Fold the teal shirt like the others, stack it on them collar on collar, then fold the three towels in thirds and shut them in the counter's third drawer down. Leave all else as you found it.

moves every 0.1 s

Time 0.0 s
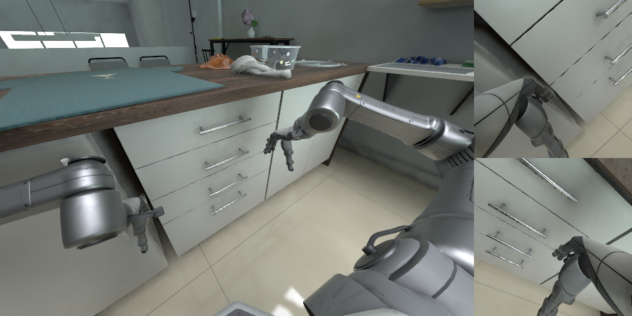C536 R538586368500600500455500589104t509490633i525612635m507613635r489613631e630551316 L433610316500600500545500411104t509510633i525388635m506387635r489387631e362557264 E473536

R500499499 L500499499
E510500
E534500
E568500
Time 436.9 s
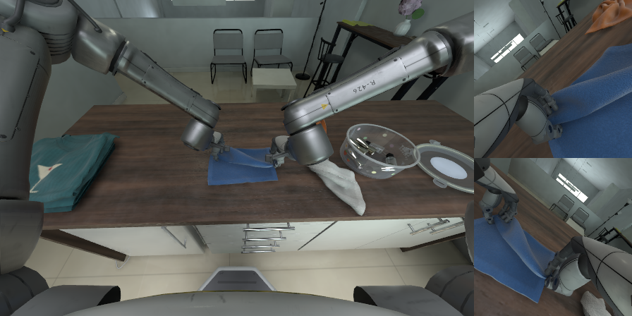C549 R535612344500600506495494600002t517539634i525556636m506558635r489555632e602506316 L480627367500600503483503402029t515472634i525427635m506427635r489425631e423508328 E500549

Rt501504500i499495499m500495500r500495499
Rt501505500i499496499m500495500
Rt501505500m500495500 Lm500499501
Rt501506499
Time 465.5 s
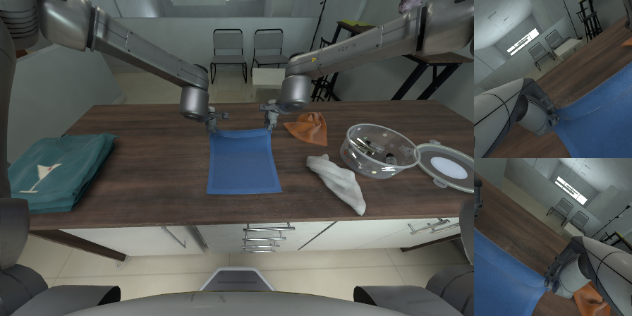C549 R533603386497600507494493600000t516536634i524550634m508552635r489551631e597505318 L476609385503600508499508400000t519451630i519434635m506439634r489441631e418502323 E500549

R499499500t505539480 Lt503473485
Rt505539480 Lt503473485
R500499499t505539480 L500499499t503473485
Rt505539480 Lt503473485
Rt505539480 Lt503473485
Rt505539480 Lt503473485
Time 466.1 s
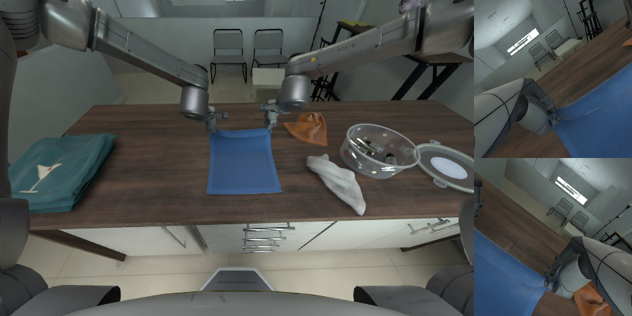C549 R533603387497600507494493600000t516536634i524550634m508552635r489551631e597505318 L476609385503600508499508400000t519451630i519434635m506439634r489441631e418502323 E500549

R500505501t505539480 L500505500t503473485
R500513504499500500500t505539480 L500512503499500500500t503473485
R500518506498500500500t505539480 L500517505498500500500t503473485
R501518506498500500500t505539480 L500518505498499500500t503473485
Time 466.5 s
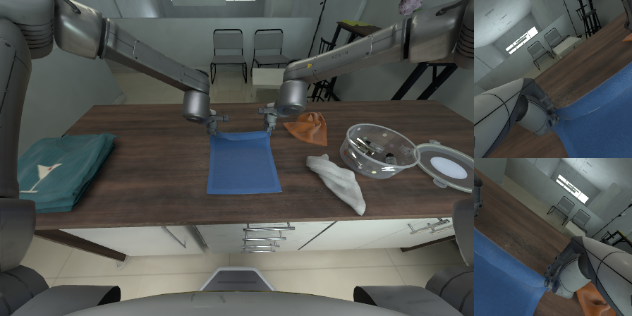C549 R533609389497600505494495600000t516536634i524550634m508552635r489551631e596509320 L476615387503600506499506400000t519451630i519434635m506439634r489441631e419506325 E500549

R500512497496500500500t505539480 L500511498496500500500t503473485
R500505485493500500500t505539480 L500503490493500500500t503473485
R500500479492500500500t505540480 L500498485492500500500t503473485
R500500478491500500500t505540480 L500499484492500500500t503473485
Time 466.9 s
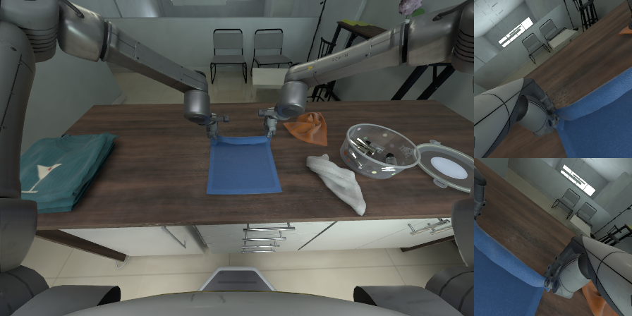C549 R533612383497600496494504600000t516536634i524550634m508552635r489551631e596510321 L476617383503600496500496400000t519452630i519434635m506439634r489441631e419507326 E500549

R501504478491500499500t505540480 L500501484492500500500t503473485
R501508478491500499500t505540480 L500503484491500500500t503472485
R501510477492500500500t505540480e501503501 L500504483491500500500t503472485
R500510477492500500500t505540480 L500504483492500500500t503472485
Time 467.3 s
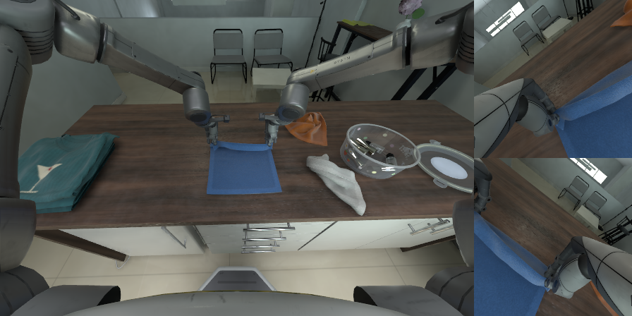C549 R534615373498599484494516598000t516536634i524550634m508552635r489551631e598510320 L476618376503599484500484401000t519452630i519434635m506439634r489441631e417508325 E500549

R500509481493500499500t505540480 L500504486493500500500t503472484i502526489r500501500
R500511486495500499500t505540480 L500506490495500500500t503472484
R500511491496500500500t505540480 L500507493496500499500t503472484
R500511492496500500500t505540480 L500507494497500499500t503471484i493523490m499512495r500501500
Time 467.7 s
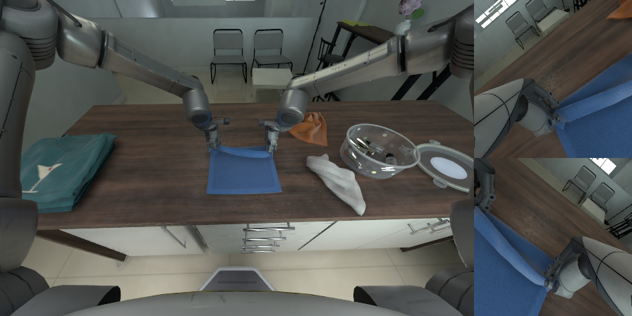C549 R534619369499597477494523597000t516536634i524550634m508552635r489551631e598513321 L476621372503597477500477403000t519451630i530439635m507438635r489442631e415510326 E500549

R500510495498500500500t505540480 L500507497t503471484i491521491
R500509499501500500500t505540480 L500507500t503471484r500501500
R500509502502500500500t505540480 L500507503502500500500t503471483i494524489m499513494r500502500
R500508502502500500500t505540480 L499507503t503470483i495525489e508505504
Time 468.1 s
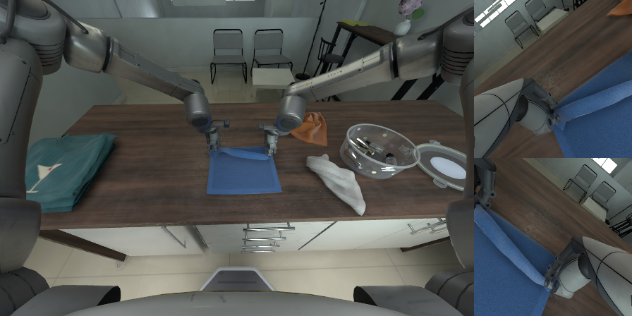C549 R534624368499597477494523597000t516536634i524550634m508552635r489551631e597515322 L477624372504597477499477403000t519451631i527437636m506438635r489444631e416512327 E500549

R500505501t505540480 L499505502t503470483e507503503
R500502499t505540480 L500502500501500500500t503470483m500513494e503503502
Rt505540480 Lt503470483i495526488e501504502
Rt505540480 Lt503470483
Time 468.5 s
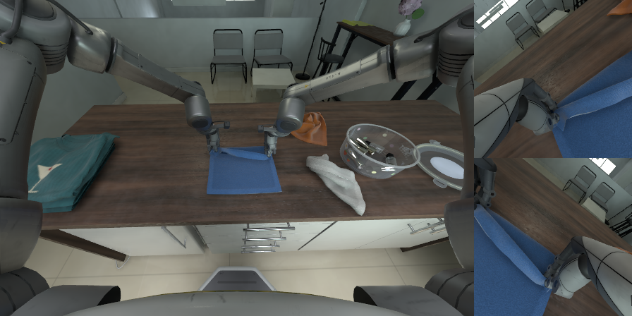C549 R534625369498597477494522597000t516536634i524550634m508552635r489551631e597516323 L476626373504598478499478402000t519450631i526437636m505439635r489445631e417512328 E500549

Rt505540480 Lt503470483
Rt505540480 Lt503470483
Rt505540480 Lt503470483m500514494r500501500
R500499497503500500500t505540480 L499499496502500501500t503470483
R500497495506500500500t505540480 L499497493506500500500t503470483
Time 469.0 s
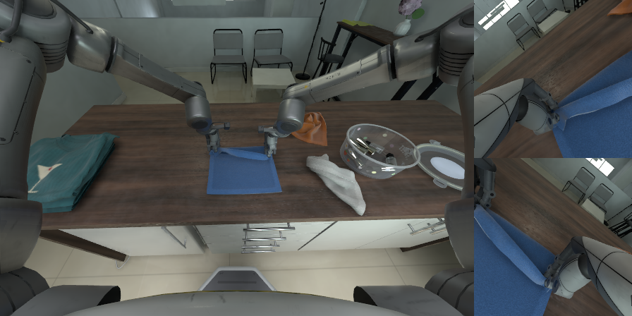C549 R534625368498598480494520598000t516536634i524550634m508552635r489551631e597515323 L476625372503598480500480402000t519450631i527437636m505439636r489446631e418512327 E500549

R501496492508500500500t505540480 L500496491508500500500t503470482
R500496492508500500500t505540480e498495499 L500495491508500500500t503470482
R499496494506500500500t505540480e497496500 L500497493506500500500t503470483
Rt505540480e497499501 Lt503470483
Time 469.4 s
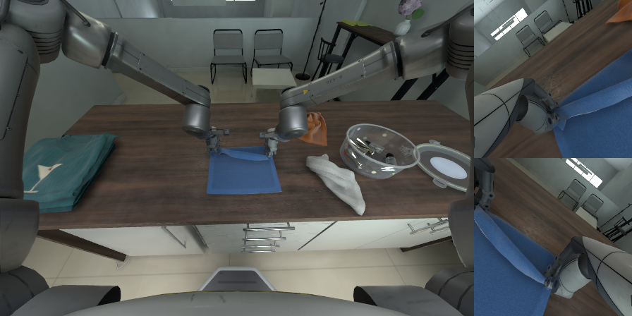C549 R534624367498599489494511599000t516536634i524550634m508552635r489551631e597513322 L476624371504599490499490401000t519450631i527437636m505439636r489446631e420508327 E500549

Rt505540480 Lt503470483i493526488
Rt505540480 Lt503470483
Rt505540480 Lt503470483
Rt505540480 Lt504470482
R500499498t505540480 L499498498t504470482
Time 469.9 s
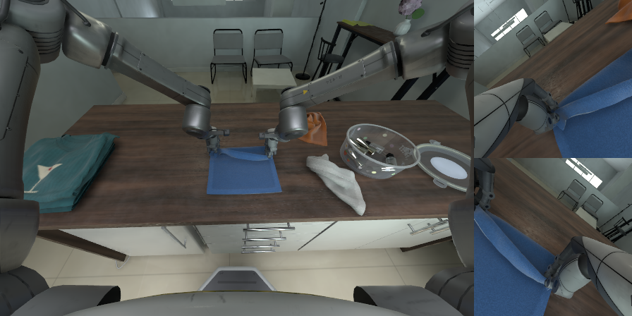C549 R534624366498599489494510599000t516536634i524550634m508552635r489551631e596512322 L476624370504599490499490400000t519450631i527437636m505439636r489446631e420508326 E500549

R500499497t505540480 L499498497t504470482
Rt505540480 Lt504470482
Rt505540480 Lt504470482
Rt505540480 Lt504470482
Rt505540480 Lt504470482
Rt505538482i494480489m497488493r500501500 L500500498t503471484i493525489
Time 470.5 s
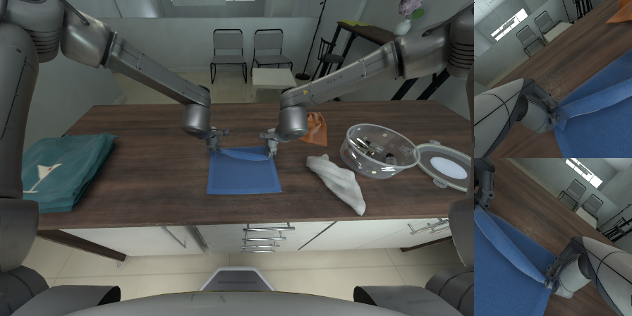C549 R534624366498599489494510599000t516536634i524550634m508552635r489551631e597512322 L476624370504599490499490400000t519450631i527437636m505439636r489446631e420507326 E500549

R500499496502500500500t502524491i498494496m498499497r500509501 L500500496501500500500t500487493i496513494m501504497r500492501e505500501
R500499494503500501500t499500499i501516501m500516500r500522502 L500500493502500500500t497512501i497495498m501490499r500480501
R501499493503500501500t497484501i500525501m500528502r500524500 L500499492503500500500t495527503i496483499m501486499r500477500
R501500492503500500500t497480501i500525500m499524500 L500499492503500500500t495531503i497483499m501482500r500485499
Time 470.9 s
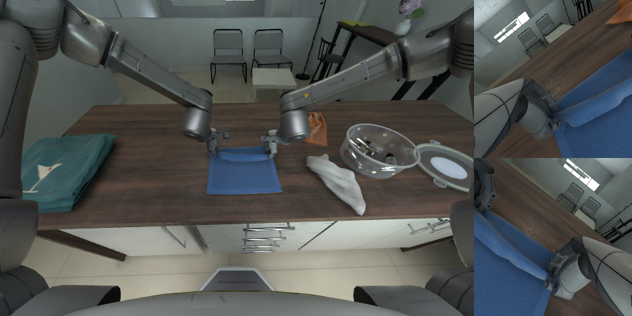C549 R534624364497600493494507600024t515530634i525569636m507573637r489574632e598513321 L476624368504600493500493400023t516467633i525427635m506428635r489425632e420507326 E500549

R500500492t497484501i499518500m499514499r500510499 L500500492503500500500t496521502r500492499
R500500493502500500500t499495500i500507500m500503499 L499500493503500501500t499507500i500496500m500495500
R499500493503500500500i500501500 L500500493503500500500t500500501r500498500
R500500493503500500500t500501500 L501500493503500500500t500498500r500499500
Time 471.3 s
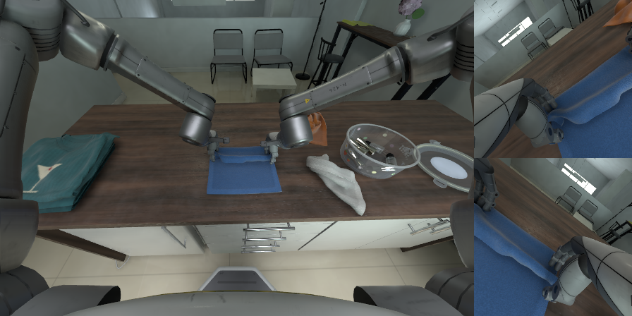C549 R534624362497600497494503600043t514521634i525580635m507580635r489580632e599513321 L476624365504600498500498400044t514479634i525419635m507420635r489420631e420507326 E500549

R500500493503500500500 L500500492503500500500i500501500
R500497494503500500500 L500498492503500500500
R499491494503500500500 L500491491503500500500
R499484495503500500500 L500484490503500500500
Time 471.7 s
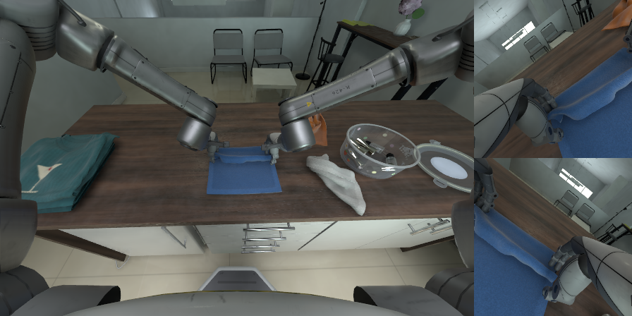C549 R534623360497600501494499600042t514521634i525580635m507580635r489580632e600513320 L477623363504600501500501400042t514478634i525420635m507420635r489420631e419506326 E500549

R500481495504500500500e502487494 L500481489503500500500
R500483496 L500484490503500500500
R500491497502500500500 L499491494
hold
